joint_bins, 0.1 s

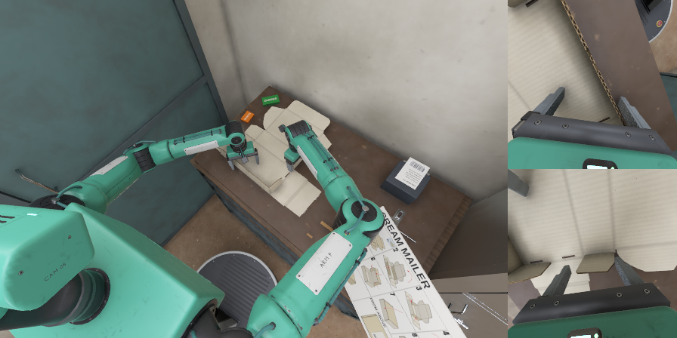R joints 71 16 -92 67 75 -77 -25, 676 -73 79, 0 -1 -100, 98 -22 0, 86. L joints 45 27 -61 85 58 -91 -93, 580 139 38, -10 -8 -99, -64 77 0, 104. Torso joints 805. Base. Camera 223 -278 1004, 32 34 -88, 51 -85 -14

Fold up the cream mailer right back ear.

128 131 130 134 130 127 130 195 128 128 128 128 128 128 128 241 128 128 128 128
